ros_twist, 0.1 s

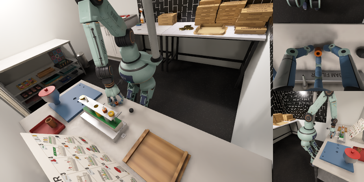R 308 141 818, 0 -1 -100, 45 89 0, 31, tips 0 -24 146, 21 12 146, -20 12 146. Base. Camera 616 687 1397, -52 -56 -65, -62 77 -17

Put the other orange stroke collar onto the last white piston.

twist: {linear: {x: 0.000, y: 0.000, z: 0.000}, angular: {x: 0.00, y: 0.00, z: 0.00}}
gripper: {position: 0.024}
thumb: {thumb_x: 0.000, thumb_y: 0.020, thumb_z: 0.000}
index: {index_x: -0.021, index_y: -0.010, index_z: 0.000}
middle: {middle_x: 0.021, middle_y: -0.010, middle_z: 0.000}
cmd_vel: {linear: {x: 0.000, y: 0.000}, angular: {z: 0.00}}
